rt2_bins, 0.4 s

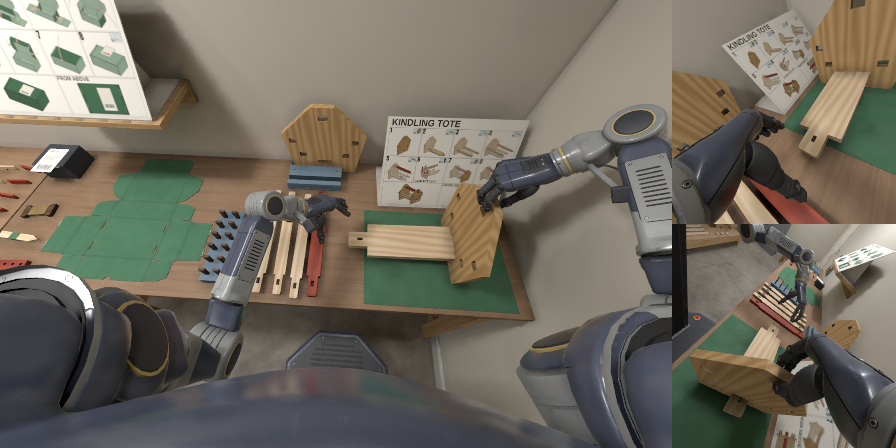R 445 -343 1128, 0 4 -100, 3 100 4, 12, tips 15 32 124, 25 59 125, 7 59 125, -10 42 56, -22 42 51. L 446 30 986, -10 -32 -94, -80 59 -12, 96, tips 15 11 123, 21 -102 126, 4 -104 125, -13 -103 122, -28 -99 105. Base. Head 4 60. Camera 98 4 1604, 50 3 -87, 6 -100 0

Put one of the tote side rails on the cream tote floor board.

0 128 128 128 128 128 128 254 128 128 128 128 128 128 128 128 128 128 128 128 128 128 128 127 142 121 137 121 97 89 128 114 128 129 141 128 128 140 128 128 142 128 128 136 129 128 128 128 128 128
